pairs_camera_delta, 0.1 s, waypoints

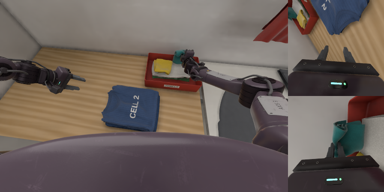R 301 -312 824, 11 -68 72, -4 72 69, 9. L -337 -63 595, 41 9 91, -65 73 22, 50. Base. Head 0 62. Camera 746, 0 -47 -88

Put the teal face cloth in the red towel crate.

R: position x=-1 y=+13 z=-2 rotation rx=-1.2 ry=-0.1 rz=+0.1 grip=-2 | L: position x=+0 y=+0 z=+0 rotation rx=-0.1 ry=+0.1 rz=+0.8 | base forward=+0 left=-1 turn_left=+0.0 | head pan=+0.0 tilt=-0.6
